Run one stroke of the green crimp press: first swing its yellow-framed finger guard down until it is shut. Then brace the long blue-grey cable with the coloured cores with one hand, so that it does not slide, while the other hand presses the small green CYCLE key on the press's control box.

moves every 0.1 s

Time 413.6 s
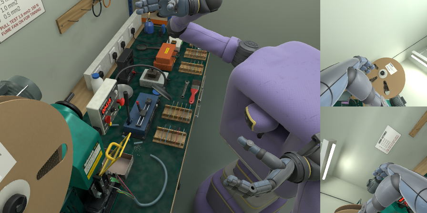C545 R494569416449487415415521548082t517489604i526592607m507592607e517621492 L536604316410486541542495591083t517511604i526408607m507408607e602681303

R502499500 L502499500
R501501500 L501502500e496505507
R501508499e496511496 L501508499e489516518
R500516499e494520494 L500516499e484525524
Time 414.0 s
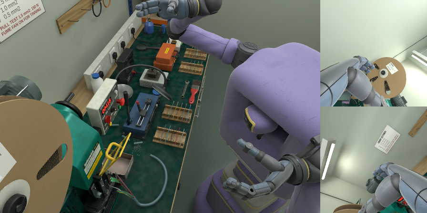C545 R494572416449487415415522548082t517489604i526592607m507592607e517623491 L536607316410486541542495591083t517511604i526408607m507408607e600685306

R499522499e493525495 L499522500e484530526
R500526499e494526497 L500526500e487532526
R502523500500500500500e495524497 L502524500e489528521
R503520500e495522497 L502521500500500500500e489524516
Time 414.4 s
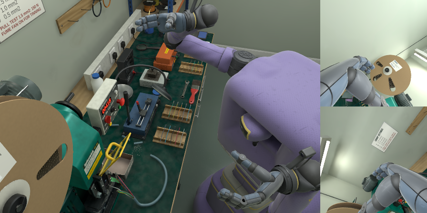C545 R493584416449487415415522548082t517489604i526592607m507592607e514634490 L536619316410486541542495591083t517511604i526408607m507408607e594698317

R503517500e494520496 L502518500e487520513
R502517500e494520495 L502517500e487520512
R503518500e494520496 L502518500e487520515
R504515500e494519495 L503516500e484517517
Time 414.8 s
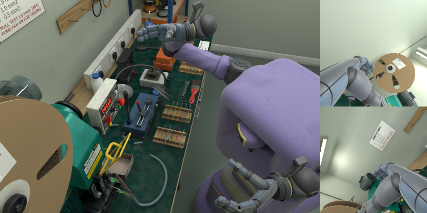C545 R494592416449487415415522548082t517489604i526592607m507592607e512643489 L536627316410486541542495591083t517511604i526408607m507408607e588707323

R504508501e494514494 L504508501e481510516
R503501501 Le488502513
hold
L503498500
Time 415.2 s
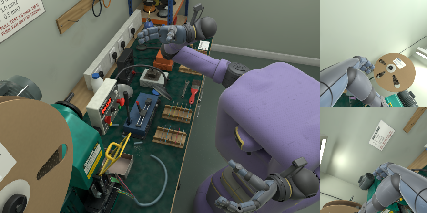C545 R495593417449487415415522548082t517489604i526592607m507592607e511646487 L536628317410486541542495591083t517511604i526408607m507408607e583709328

R502500499
hold
R502501500500499500500 L499500500499500500500
R504503501500497498500 L497499502498501500500e502501493
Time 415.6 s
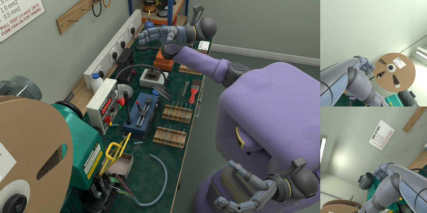C545 R495594417450488415415522547082t517489604i526592607m507592607e511646487 L536629317410486541542496591083t517511604i526408607m507408607e583709328

R506508502499494493500 L492498505495503498500e503499484
R509516504498490487500 L485497508491504497500e504496476
R514525506498487482500 L479497511488506496500e505492469
R519531509496486476500 L473497515486507495500e505487463
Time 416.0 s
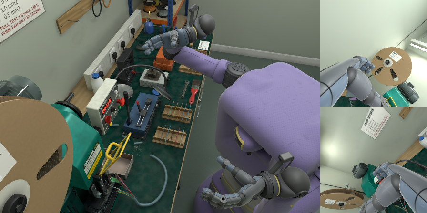C545 R499603419462495408416543533082t517489604i526592607m507592607e513650492 L528628321413498549549507587083t517511604i526408607m507408607e584707318

R523533511493487471500 L470496516484508494500e505480461
R526535512492488467500 L468496517483508494500e504474462
R527534512492490466500 L470496516484508494500e502470466
R525530510492493468500 L475497514486507495500e500472473
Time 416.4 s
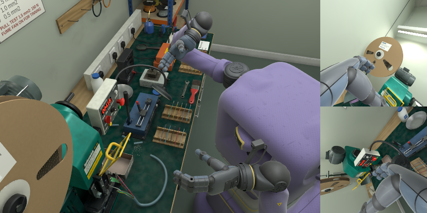C545 R510619424475498403443581513082t517489604i526592607m507592607e520657504 L514628329420519557560522577083t517511604i526408607m507408607e586696302

R523526509493495470500e514516516 L479497512488506496500e500473479
R523526508494495468500e508521507 L479497511488506495500e498473485
R523529508494496464500e501528499 L478496512486507495500e494472492
R524532509494497460500 L477496514484508495500e493468492
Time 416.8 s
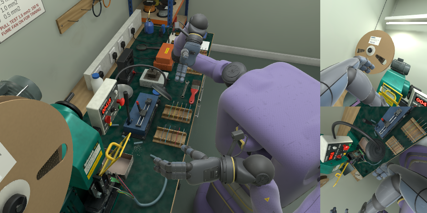C545 R519632428479499402492600501082t517489604i526592607m507592607e524666508 L503628334428536559569532565083t517511604i526408607m507408607e584684296

R524533508496497457500 L476496513484508494500e494465493
R524533507497496455500 L478496512483508494500
R523533506499496455500 L481496512483508494500e492465502
R521533505500495455500 L482496512483509494500e494462501
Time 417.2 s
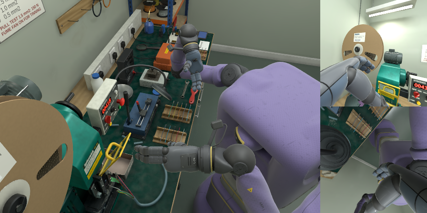C545 R529647431486506401556582497082t517489604i526592607m507592607e524686502 L493627340440558555580539546083t517511604i526408607m507408607e581668294

R520531503501494455500 L484496510483508494500e493465505
R520530501500493455500 L486497509483508494500
R518527500499492456500 L489496509483508494500
R516526498497492456500 L491496508483508494500
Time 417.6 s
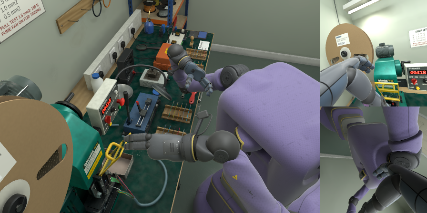C545 R538660432503509400596528505082t517489604i526592607m507592607e535708496 L487627344453576544588540525083t517511604i526408607m507408607e578654298

R513523494494494456500 L491497507483508493500
R509522489492497456500 L491497507483508493500
R503521483491502456500 L492497507483508494500
R497521478491507457500 L494498506484508495500
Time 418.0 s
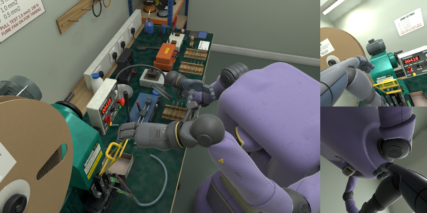C545 R540670426504491400592462507082t517489604i526592607m507592607e560726490 L483626346466590528594535503083t517511604i526408607m507408607e574642308

R490524471494511457500 L495498505486507495500
R484528465497513457500e557514479 L495498504488506496500e498479521
R480531460501514458500e548508480 L497499503491504498500e500483515
R478534456504514459500e536501490 L499499501495502499500
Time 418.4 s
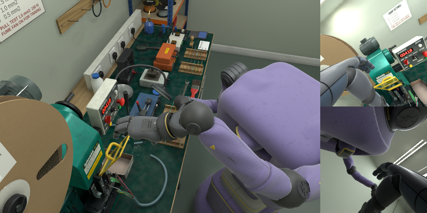C545 R532682410478493403550413495082t517489604i526592607m507592607e585733481 L481626348472595515595529491083t517511604i526408607m507408607e573634316

R478535455506512460500e522499496
R478535456506510460500
R478532457505508461500 L502499500
R480528461503507464500
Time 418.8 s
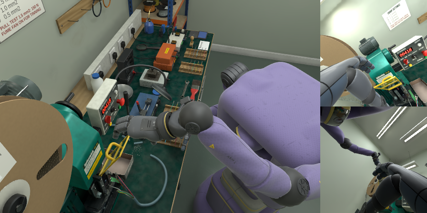C545 R521698391468516407490401486082t517489604i526592607m507592607e591733479 L481626348473595515595529490083t517511604i526408607m507408607e573633317

R481522468501506469500
R482518472500505472500
R481516475498506472500
R479519477497508471500
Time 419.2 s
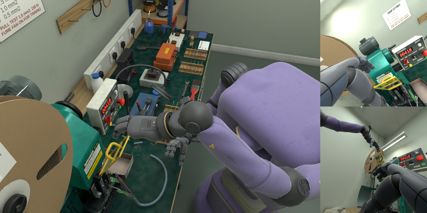C545 R513706379471527408446416492082t517489604i526592607m507592607e576732483 L481627348473595515595529490083t517511604i526408607m507408607e573633317

R477523478497510468500
R476528479497511464500
R476533479497512461500
R482535481497512462500
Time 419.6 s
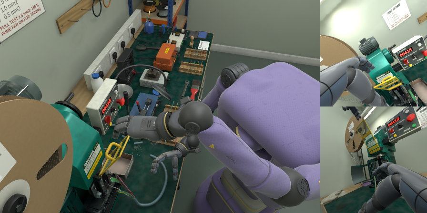C545 R502720369475538411410457508082t517489604i526592607m507592607e561732476 L481627348473595515595529490083t517511604i526408607m507408607e573633317

R489533484498511466500
R495524490499508475500 L502498500
R499514494499504485500
R500506498500502493500
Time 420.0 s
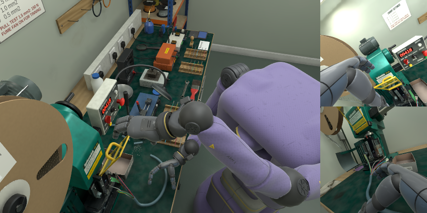C545 R500730365480543412402490517082t517489604i526592607m507592607e562734466 L481626348473595515595529490083t517511604i526408607m507408607e573633317

hold
R501499500500500500500
R501498500
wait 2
R501498501 L503498500
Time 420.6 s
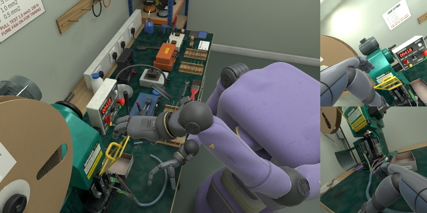C545 R500730365480543412402490517082t517489604i526592607m507592607e562735466 L481626348473595515595529490083t517511604i526408607m507408607e573633317

R501497501
L503498500
hold
hold
R500500497 L500504501
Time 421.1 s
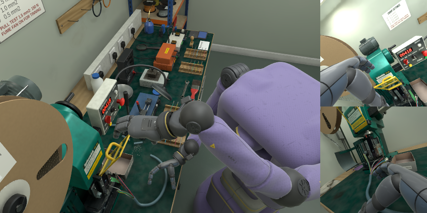C545 R500730365480543412402490517082t517489604i526592607m507592607e561734466 L481626348473595515595529490083t517511604i526408607m507408607e573633317

R499501493 L499511501500500499500e501503497
R497504487 L496522502500501498500e501505495
R496507482500499500500 L495529502e501510491
R494510477 L500533500501502499500e502519484
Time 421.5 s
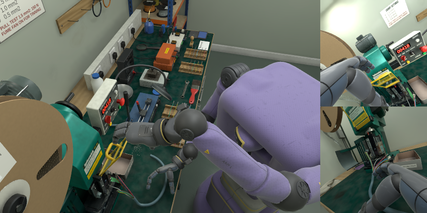C545 R498732360481543412402490517082t517489604i526592607m507592607e561735461 L479635348474596515596527490083t517511604i526408607m507408607e573635314

R493510475501499500500 L508532497501504500500t500499500e505525476
R494509476501499500500e485496480 L519530490500510505500t500494502i500504501m500502501e512532462
R495509479e482495485 L529530485500517510500t500496501i500505500m500505500
R496509487 L530534482500521512500t500491502i500505501m500503500
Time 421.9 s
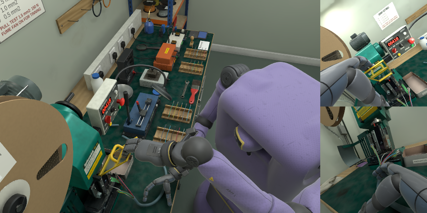C545 R495737349482544412402490515082t517489604i526592607m507592607e555734453 L486650345471593520591534475082t517507605i526410607m507410607e579649298

R498508494500499500500 L526537483500522513500t500484503i500510502m500504501
R500506499 L521540485500523514500t500474502i500516501m500507501
R501505500 L516543487500523514500t500481501i500513501m500505501
R501503500 L510546490499523514500t500492500i500508500m500502500
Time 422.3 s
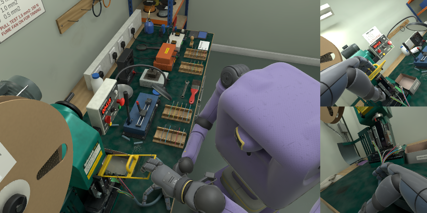C545 R495741347483544412402490514082t517489604i526592607m507592607e555734451 L495668338461586532569551448052t517486608i526419608m507419608e589672286

R501502501 L504548492496522514500t500504499i500502499m500498499
L499547497489516514500t500511499i500498499m500496499
L495545500483510514500t500508499i500499499m500497499
L492540503478505514500t500504499i500501500m500499500e500510506
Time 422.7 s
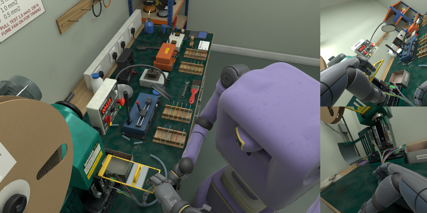C545 R495741347483544412402490514082t517489604i526592606m507592606e556734451 L494689336452582531542553426059t517492607i526418607m507418607e591687290

L489537505476501513500t500500499e498505505
L485534507476500513500t500498499i500504500m500501500e494505508
L480533509476500513500t500496500i500505500m500502500
L475530511476500513500t500494499i500507499m500503499
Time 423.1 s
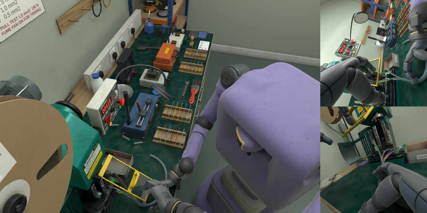C545 R495741347483544412402490514082t517489604i526592606m507592606e556734451 L487705338436576503532531410056t517491606i526420607m507420607e589689293

Rm500499500 L473528512476500514500t500492499i500508499m500504499
L471524513477500513500t500491499i500509499m500505500
L470521513478500512500t500490499i500511499m500506500
L472515512480500511500t501490498i500512499m500507500
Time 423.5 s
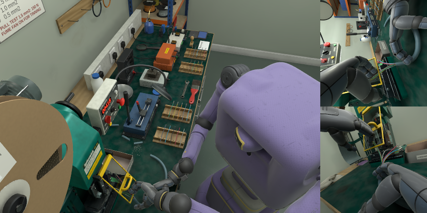C545 R495741347483544412402490514082t517489604i526592606m507592606e556734451 L474716343422559480527503404039t517482605i526427606m507427606e581690304

L475512511483500510500t501490498i500512498m500507499
L476508510485500509500t499509500i500502500m500502500
L478506509486500508500t499512502m500499501e484490528
Rm500499501 L482503507489500507500m500496501e485486524
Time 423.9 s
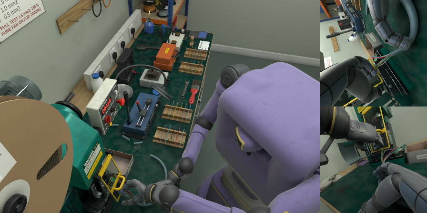C545 R495741348483544412402490514082t517489604i526592606m507592606e556734451 L462720347415541468528484405032t517482605i526435606m507435606e574688316

L485501507491500505500m500496501e487486523
L488501506493500504500t500502500e487488523
Rm500498501 L490500505495500503500m500497501
L493498503496499502500m500495502
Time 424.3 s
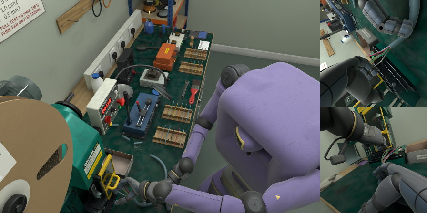C545 R495741348483544412402490514082t517489604i526593607m507593607e556734451 L456721349412531465529475407037t517488606i526435606m507435606e569683325

L496498502497499502500i500497501
R500501500 Lm500492502
Lm500490503
Rm500497500 Lm500489503
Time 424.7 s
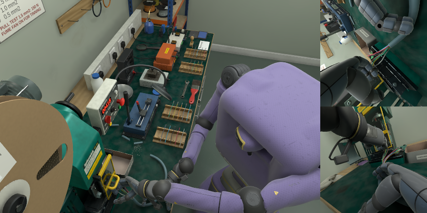C545 R495741347482544412402490514082t517489604i526593606m507593606e556734451 L455721350411529464529473408034t517488606i526438605m507438605e569683328

Lm500487503
R500500501 Lm500486503
R501496503 L500496498501500499500m500485503
R502491508 L504495497500501499500m500483503
R505486522 L512493496500503498500m500483503
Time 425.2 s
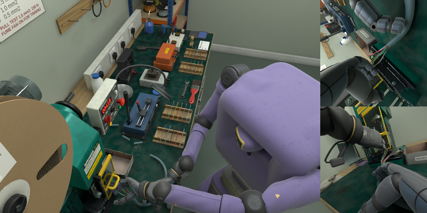C545 R495739350483544412402490514082t517489604i526591606m507591606e555734453 L456721348411530466526473407040t517488606i526432607m507432607e569682325

R507481535501501501500m500500501 L520492496500505496500m500485502
R506475542503504506500m500501500e501498535 L529494495500507495500m500496500
R503470541506507511500e503497528 L534499497500509495500m500503499
R499467534509511514500e504499515 L532510501500510494500m500505499
